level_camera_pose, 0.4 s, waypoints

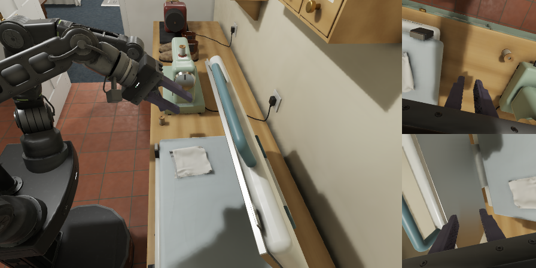R -33 386 499, 77 62 15, -63 78 -4, 42. L -133 627 783, 30 95 3, -14 2 99, 20. Camera 831, 3 71 71, 100 -5 0
R492597375577562515437578496042 L467657446530595503486502599020

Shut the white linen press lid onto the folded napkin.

R502577379591539511461592496042 L466657446525597503488500599020
